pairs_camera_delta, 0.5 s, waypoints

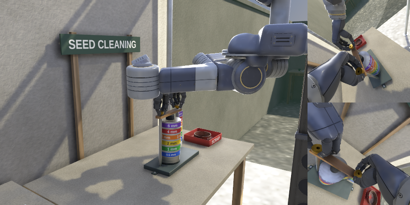R 114 13 1266, 0 98 21, -82 -12 56, 20, tips 16 30 124, 21 64 126, 4 66 126, -13 58 122, -28 61 110. L 32 39 1147, 0 98 21, -57 17 -80, 20, tips 17 -29 124, 21 -63 126, 4 -65 125, -13 -58 122, -28 -60 110. Base. Camera 561, 0 -98 -21

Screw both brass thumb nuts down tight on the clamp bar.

R: position x=+0 y=+0 z=+3 rotation rx=+0.4 ry=+53.6 rz=+11.1 grip=-15 thumb thumb_x=+0 thumb_y=+11 thumb_z=-3 index index_x=+0 index_y=-8 index_z=-3 middle middle_x=+0 middle_y=-6 middle_z=-2 ring ring_x=+0 ring_y=+0 ring_z=+0 little little_x=+0 little_y=+1 little_z=+0 | L: position x=-2 y=+0 z=+0 rotation rx=+0.3 ry=+54.0 rz=+11.7 grip=-15 thumb thumb_x=-2 thumb_y=-12 thumb_z=-4 index index_x=+0 index_y=+9 index_z=-3 middle middle_x=+0 middle_y=+3 middle_z=-1 ring ring_x=+0 ring_y=+0 ring_z=+0 little little_x=+0 little_y=+0 little_z=+0 | base forward=+0 left=+0 turn_left=+0.0
